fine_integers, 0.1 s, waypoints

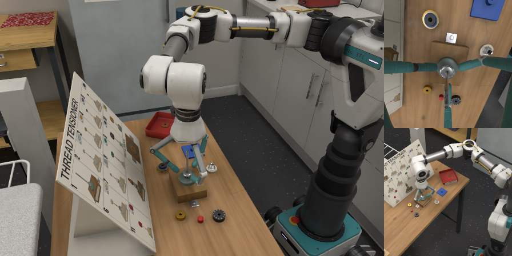R 601 -32 34, 0 0 -100, -87 50 0, 44, tips 0 -29 166, 24 14 167, -25 14 167. Camera 867 518 640, -36 -73 -58, -90 44 1
60143,-3231,3442,-15732,27183,45,4428,0,-2871,16649,2447,1427,16691,-2482,1417,16690

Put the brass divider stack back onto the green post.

60164,-3250,9658,-15745,27225,-23,4574,0,-2925,16660,2571,1515,16784,-2514,1479,16789
